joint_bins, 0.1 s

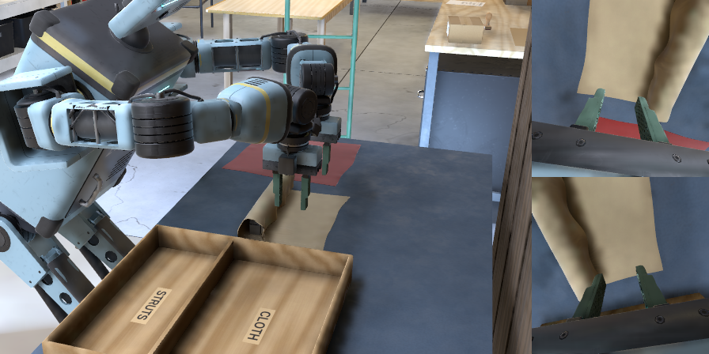R joints 135 26 -101 94 -80 84 -22, 531 -99 884, 0 0 -100, 100 -1 0, 44. L joints 126 25 -89 94 93 -93 -20, 530 90 884, 0 1 -100, -100 -1 0, 44. Torso joints 326. Base. Camera 863 -1328 1497, -27 87 -40, 95 30 1

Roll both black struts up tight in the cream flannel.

126 127 127 125 127 127 126 102 126 127 128 124 126 129 126 101 130 128 128 128
